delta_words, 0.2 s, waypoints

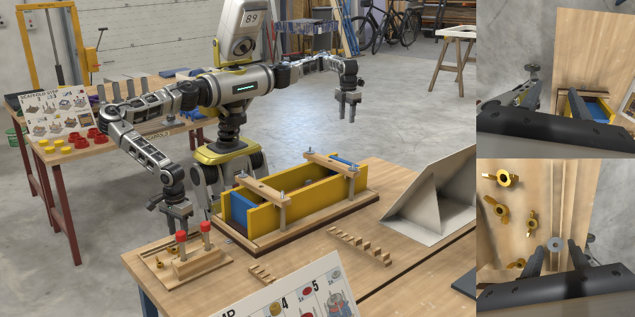R -229 762 1210, 0 100 -1, -77 0 64, 47. L 424 573 1745, 0 100 0, 45 0 -89, 50. Base. Camera 1604, -2 39 92, 100 5 0

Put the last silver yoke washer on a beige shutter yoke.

R down 10 L right 0 B500500500
